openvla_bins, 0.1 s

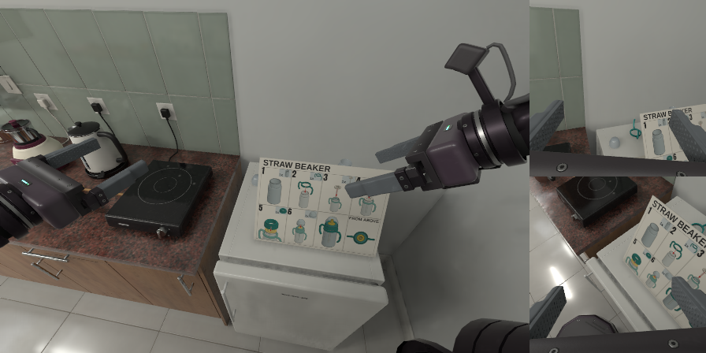R 169 -9 337, -54 25 81, 67 -45 59, 110. L -253 -33 358, 46 -55 70, 89 35 -30, 110. Base. Camera 699, 0 -73 -68

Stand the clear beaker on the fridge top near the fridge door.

128 128 128 128 128 128 255 128 128 128 128 128 128 255 128 121 136
